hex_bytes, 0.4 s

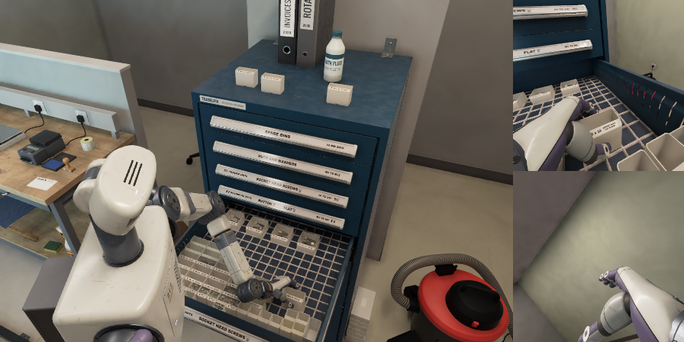R -59 276 119, 65 6 76, 74 -25 -62, 96, tips 15 -12 123, 21 106 124, 4 106 125, -13 107 122, -28 104 102. L 117 1221 823, 53 84 -11, -47 19 -86, 37, tips 15 -19 125, 21 -71 125, 3 -69 126, -12 -67 122, -28 -90 109. Base. Camera 1277, -1 60 80, 100 2 0

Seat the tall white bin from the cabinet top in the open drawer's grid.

8008008008008008000008008008008008008008008008008008008008008008007F98068087F77E97D9C57800800800800800800800800800800800800800800800800800800
